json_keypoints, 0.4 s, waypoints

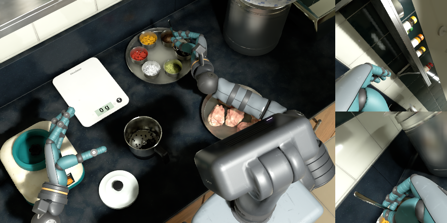R 644 -266 981, 91 28 -29, 27 -96 -6, 2, tips 15 37 125, 24 53 126, 6 55 125, -10 42 58, -21 41 52. L 424 160 1180, 8 -99 14, -97 -11 -23, 96, tips 15 12 123, 21 -106 124, 4 -106 125, -13 -107 122, -28 -104 102. Camera -75 298 2132, 39 -29 -87, -58 -81 1
{"right": {"points": [534.4, -299.1, 1015.8, 641.1, -255.3, 981.2, 647.1, -276.2, 980.0], "thumb": [14.9, 37.1, 124.5], "index": [23.8, 52.9, 125.8], "middle": [6.1, 54.9, 125.0], "ring": [-10.2, 42.1, 57.6], "little": [-21.5, 41.3, 52.1]}, "left": {"points": [414.4, 278.5, 1163.7, 368.0, 153.6, 1166.6, 480.1, 166.5, 1193.5], "thumb": [15.0, 12.0, 123.1], "index": [21.1, -105.6, 124.2], "middle": [4.0, -106.2, 125.3], "ring": [-12.6, -106.9, 121.5], "little": [-28.1, -104.4, 102.2]}}

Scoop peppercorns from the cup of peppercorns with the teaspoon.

{"right": {"points": [559.2, -320.0, 991.3, 671.6, -294.6, 956.3, 673.9, -314.4, 955.1], "thumb": [16.4, 45.3, 122.2], "index": [22.7, 46.9, 124.1], "middle": [5.9, 51.8, 123.6], "ring": [-10.5, 41.5, 57.5], "little": [-20.7, 40.6, 52.7]}, "left": {"points": [414.5, 278.9, 1163.4, 368.1, 154.0, 1166.5, 480.2, 166.8, 1193.5]}}
